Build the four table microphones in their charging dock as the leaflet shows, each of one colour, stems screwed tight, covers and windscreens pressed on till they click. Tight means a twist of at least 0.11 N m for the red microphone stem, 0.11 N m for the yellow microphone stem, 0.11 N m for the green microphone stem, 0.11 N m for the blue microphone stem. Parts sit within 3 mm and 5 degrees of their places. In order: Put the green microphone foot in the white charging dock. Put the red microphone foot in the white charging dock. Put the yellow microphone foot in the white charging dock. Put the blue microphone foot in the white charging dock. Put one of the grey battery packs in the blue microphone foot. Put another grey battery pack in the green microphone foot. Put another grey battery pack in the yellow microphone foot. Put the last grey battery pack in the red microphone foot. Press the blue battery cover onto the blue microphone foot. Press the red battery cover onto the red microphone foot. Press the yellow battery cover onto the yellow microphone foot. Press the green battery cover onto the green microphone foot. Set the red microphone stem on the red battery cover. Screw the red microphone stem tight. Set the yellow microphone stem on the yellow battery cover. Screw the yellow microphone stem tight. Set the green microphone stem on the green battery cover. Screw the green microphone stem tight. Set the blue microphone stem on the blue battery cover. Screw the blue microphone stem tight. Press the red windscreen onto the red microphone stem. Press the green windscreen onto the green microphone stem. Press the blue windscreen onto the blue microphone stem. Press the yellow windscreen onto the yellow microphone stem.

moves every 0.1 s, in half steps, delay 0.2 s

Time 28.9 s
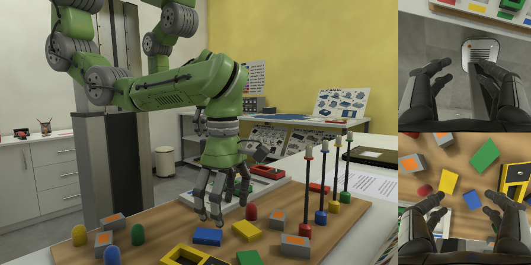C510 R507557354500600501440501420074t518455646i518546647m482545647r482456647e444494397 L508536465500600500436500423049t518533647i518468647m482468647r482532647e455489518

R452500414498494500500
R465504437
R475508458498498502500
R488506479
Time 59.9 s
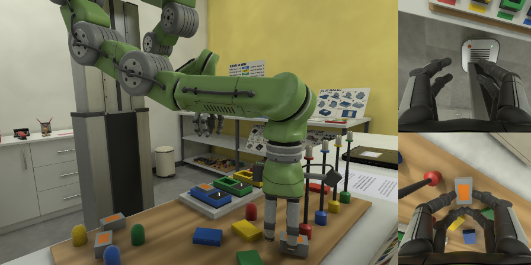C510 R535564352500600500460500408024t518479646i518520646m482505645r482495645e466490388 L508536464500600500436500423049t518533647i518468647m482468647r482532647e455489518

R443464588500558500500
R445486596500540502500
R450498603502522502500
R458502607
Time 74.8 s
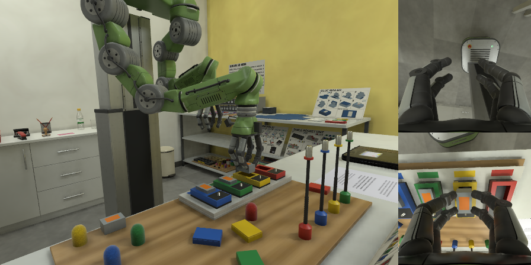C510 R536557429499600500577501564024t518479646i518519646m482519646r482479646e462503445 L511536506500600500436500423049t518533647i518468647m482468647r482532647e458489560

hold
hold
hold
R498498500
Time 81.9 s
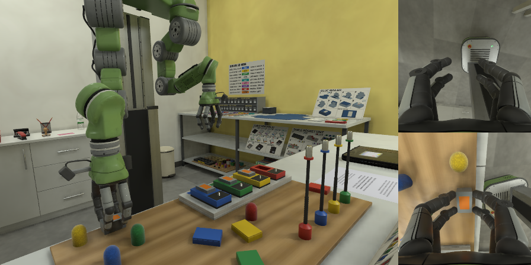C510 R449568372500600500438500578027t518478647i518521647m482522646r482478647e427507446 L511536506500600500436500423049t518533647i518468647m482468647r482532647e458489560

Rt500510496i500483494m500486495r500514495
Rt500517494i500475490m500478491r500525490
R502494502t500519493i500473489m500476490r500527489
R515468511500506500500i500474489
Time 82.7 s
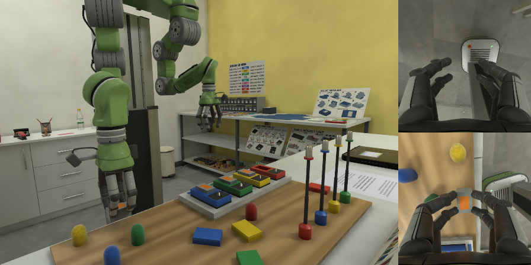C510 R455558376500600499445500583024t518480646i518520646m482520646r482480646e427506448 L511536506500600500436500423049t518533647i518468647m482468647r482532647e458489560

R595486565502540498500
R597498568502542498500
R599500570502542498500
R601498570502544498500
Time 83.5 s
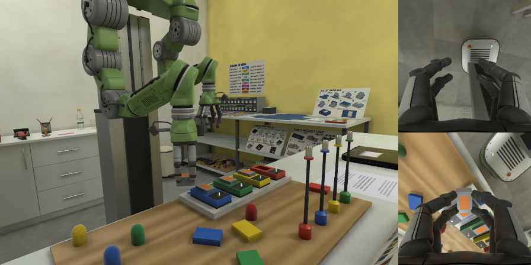C510 R496554404499600499503501600024t518480646i518520646m482520646r482480646e433507448 L511536506500600500436500423049t518533647i518468647m482468647r482532647e458489560

R599498570502544498500
R599500570502544498500
R599498570500544498500
R599498570500542498500
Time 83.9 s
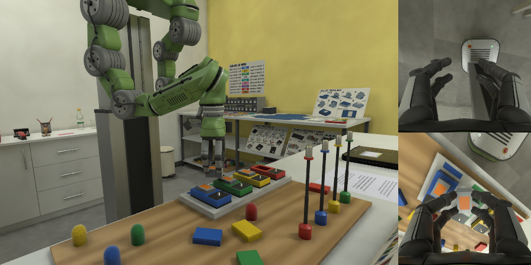C510 R514554417499600500530501595024t518480646i518520646m482520646r482480646e445507445 L511536506500600500436500423049t518533647i518468647m482468647r482532647e458489560

R599496570500542498500
R599498570502542496500
R597498568502542496500
R588496563500538498500
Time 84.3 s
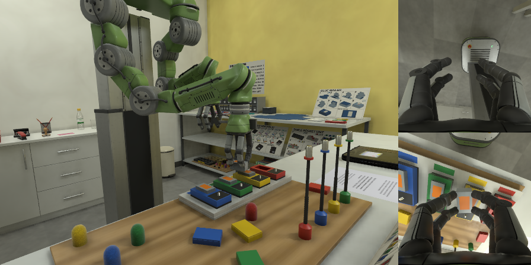C510 R535554430499600499556501583024t518480646i518520646m482520646r482480646e461503446 L511536506500600500436500423049t518533647i518468647m482468647r482532647e458489560

R574498554500534498500
R555508540500526496500
R536518527502516496500
R515514513502508498500
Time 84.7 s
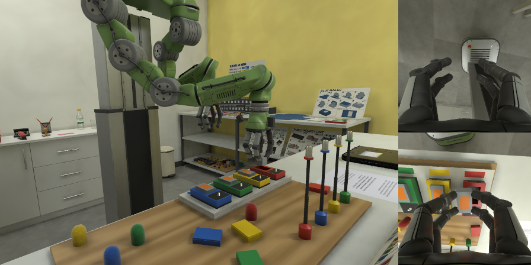C510 R551555441499600499574501567024t518480646i518520646m482520646r482480646e475497449 L511536506500600500436500423049t518533647i518468647m482468647r482532647e458489560

R504504502
hold
R498498500500500498500
R498500500
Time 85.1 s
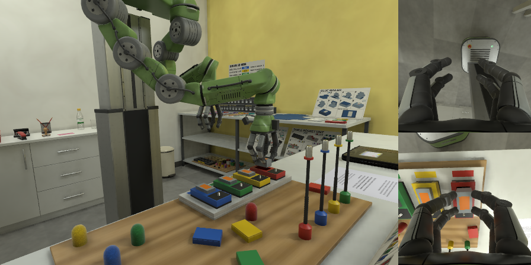C510 R553557443499600500577500564024t518480646i518520646m482520646r482480646e477496449 L511536506500600500436500423049t518533647i518468647m482468647r482532647e458489560

R496502500500502498500
R496504498
R496506498500502500500
R496506500
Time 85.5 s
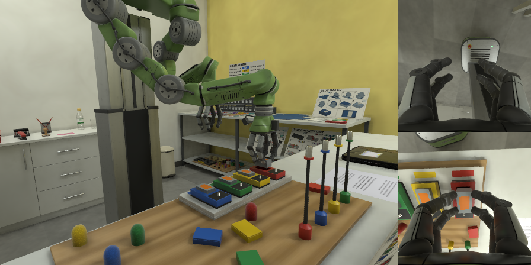C510 R553557443500600500577500563024t518480646i518520646m482520646r482480646e476496449 L511536506500600500436500423049t518533647i518468647m482468647r482532647e458489560

R498504500
R498506500
R498506500
R496510500
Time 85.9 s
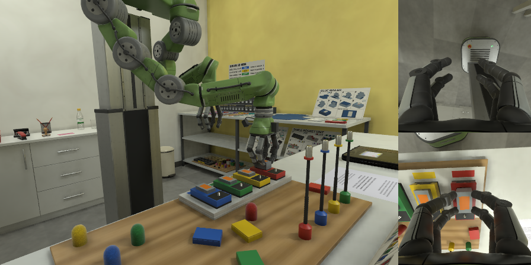C510 R553559442500600500578500563024t518480646i518519646m482520646r482480646e476496449 L511536506500600500436500423049t518533647i518468647m482468647r482532647e458489560

R496514500
R498516500
R500510500
hold
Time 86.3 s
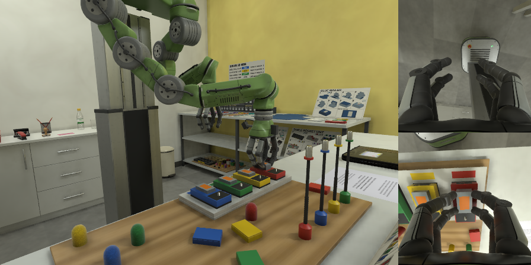C510 R553561442500600500578500563024t518480646i518520646m482520646r482480646e476496449 L511536506500600500436500423049t518533647i518468647m482468647r482532647e458489560

hold
Rt500514495i500479492m500480492r500520492
R498498500t500505499i500492498m500492498r500508498
Rt500499500i500501500m500501500r500499500
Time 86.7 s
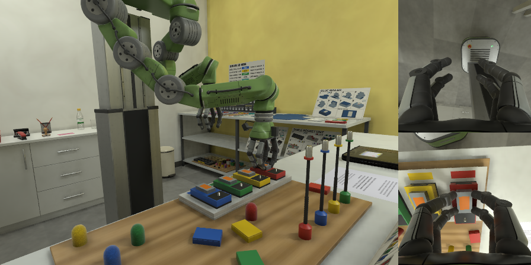C510 R553562442500600500578500563026t518478647i518520646m482521646r482479646e476496449 L511536506500600500436500423049t518533647i518468647m482468647r482532647e458489560

R498496500t500499500r500499500
R498494500t500499500i500502500m500502500r500499500
R498492500t500498500i500502500m500502500r500498500
R498482502t500495500i500506500m500505500r500495500
R494472498t500489500i500512500m500510500r500489500
R485468483500496500500t500488500i500513500m500513500r500487500
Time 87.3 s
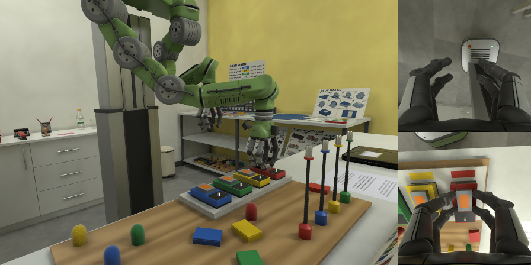C510 R553560442500600500578500563032t518475647i518523647m482524646r482476646e476496449 L511536506500600500436500423049t518533647i518468647m482468647r482532647e458489560

R475472462500492500500i500510500
R463484437500486500500
R450494418500482500500
R439500401500478502500
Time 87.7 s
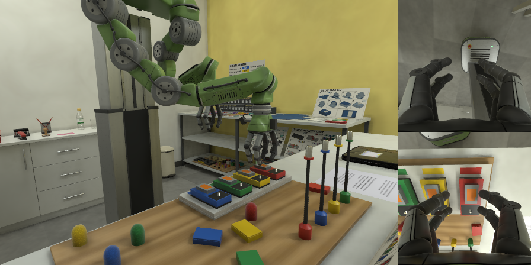C510 R547555433501600500573499569056t518464646i518536647m482536646r482464646e472498446 L511536506500600500436500423049t518533647i518468647m482468647r482532647e458489560

R434500393500474502500
R432500389498474500500
R430500388498474500500
R432498387498474502500
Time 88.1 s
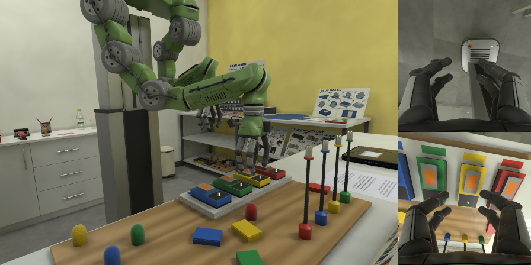C510 R534555411501600500559499580057t518464646i518537647m482536646r482463646e463502440 L511536506500600500436500423049t518533647i518468647m482468647r482532647e458489560

R432498387498474502500
R432498387498476502500
R430500388498476502500
R432500389498474500500
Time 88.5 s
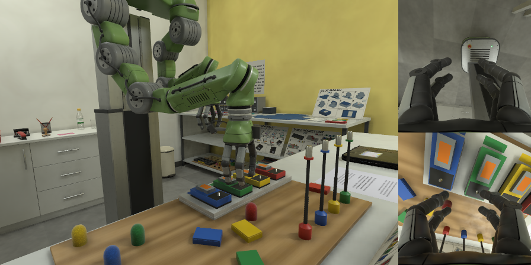C510 R521555391500600500546500589057t518464646i518537647m482536646r482463646e457502432 L511536506500600500436500423049t518533647i518468647m482468647r482532647e458489560

R434502391500474500500
R439512401498478502500
R448522416498482502500
R462528441498486500500
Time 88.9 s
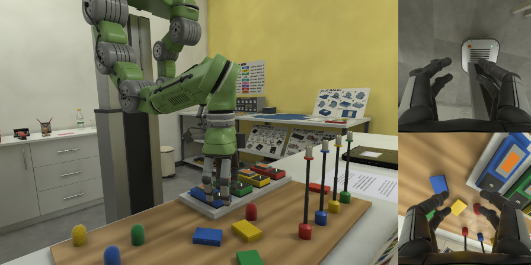C510 R506557367500600501528499596057t518464646i518537647m482536646r482463646e454500423 L511536506500600500436500423049t518533647i518468647m482468647r482532647e458489560

R475522458498490500500
R485514481
hold
hold
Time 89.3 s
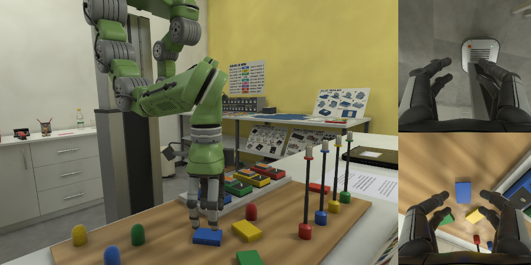C510 R502561359500600500522500598057t518464647i518537647m482536646r482463646e453499419 L511536506500600500436500423049t518533647i518468647m482468647r482532647e458489560

hold
hold
hold
R500524502t500505500i500495500m500495500r500505500
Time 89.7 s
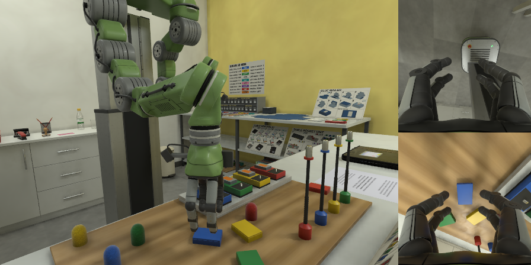C510 R502561359500600500522500597057t518464646i518537647m482536646r482463646e453499419 L511536506500600500436500423049t518533647i518468647m482468647r482532647e458489560

R500548504
R500550504t500505500i500495500r500505500
R500532502t500505500i500495500m500495500r500505500
R498516502t500505500i500495500m500496500r500505500
Rt500505500i500495500m500495500r500505500
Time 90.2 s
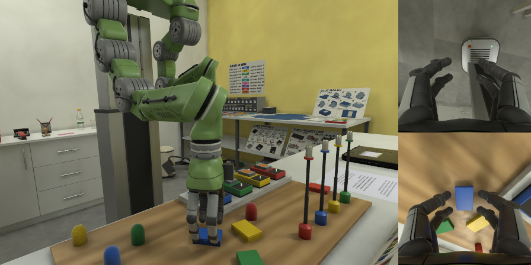C510 R502569359500600500522500597047t518469647i518532647m482532646r482468646e454500419 L511536506500600500436500423049t518533647i518468647m482468647r482532647e458489560

R498502502t500505500i500495500m500496500r500505500
Rt500505500i500495500m500496500r500505500
Rt500505500i500495500m500496500r500505500
Rt500499500i500500499m500496500r500501500
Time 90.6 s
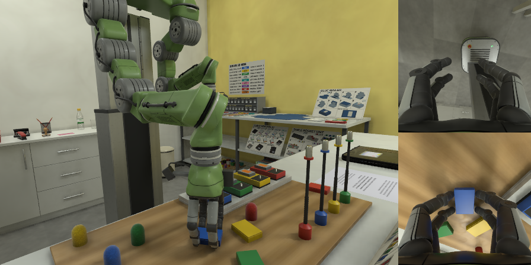C510 R502571359500600500522500597036t518475647i518527647m482527646r482474647e453500419 L511536506500600500436500423049t518533647i518468647m482468647r482532647e458489560

Rt500507498i500490497m500491498r500509498
Rt500514495i500479493m500481494r500519493
Rt500520492i500472489m500474490r500527489
Rt500519493i500473490
hold
Rr500525491
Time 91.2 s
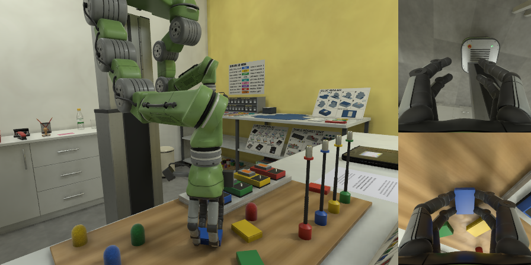C510 R502571359500600500522500597032t518477646i518525646m482525646r482477646e453500419 L511536506500600500436500423049t518533647i518468647m482468647r482532647e458489560

hold
R498498502
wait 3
R498474520500508500500
R499448544500518500500
R499422570500530500500
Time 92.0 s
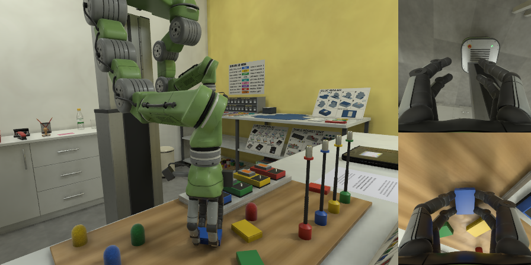C510 R502569361500600500524500597032t518477646i518525646m482525646r482477646e453501420 L511536506500600500436500423049t518533647i518468647m482468647r482532647e458489560

R497410590500540500500
R498422610500548500500
R499448618502554500500
R500490610504550502500
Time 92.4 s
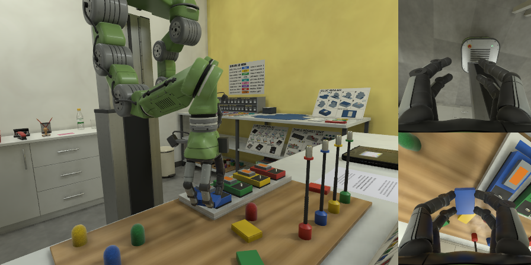C510 R502552381501600498553501585032t518477646i518525646m482525646r482477646e447504432 L511536506500600500436500423049t518533647i518468647m482468647r482532647e458489560

R499522594504544502500
R499536570504532500500
R499532546502522500500
R498518524
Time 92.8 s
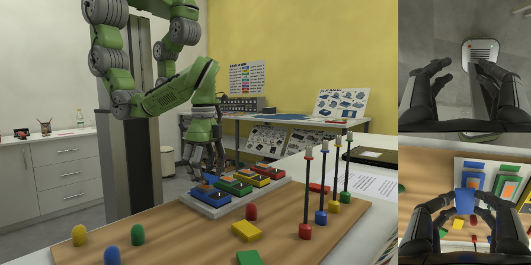C510 R502555397500600499573501568032t518477646i518525646m482525646r482477646e441508442 L511536506500600500436500423049t518533647i518468647m482468647r482532647e458489560

R497508510
hold
hold
R500500500
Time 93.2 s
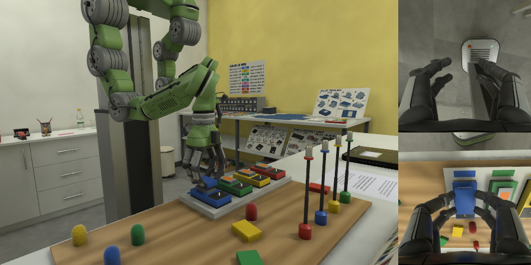C510 R502557400500600500576500565032t518477646i518525646m482525646r482477646e440509443 L511536506500600500436500423049t518533647i518468647m482468647r482532647e458489560

R500504500
R500506500500502500500
R498508500
R498506500
R498508502
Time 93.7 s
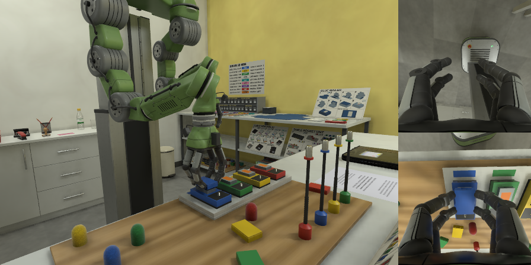C510 R502559400500600500576500565032t518477646i518525646m482525646r482477646e440509443 L511536506500600500436500423049t518533647i518468647m482468647r482532647e458489560

R500510500
R500514500
R498512502
R498510502
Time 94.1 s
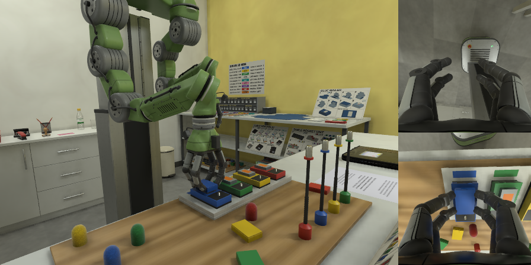C510 R502561400500600500576500565032t518477646i518525646m482525646r482477646e440510443 L511536506500600500436500423049t518533647i518468647m482468647r482532647e458489560

hold
hold
hold
Rt500514496i500480494m500480494r500519494
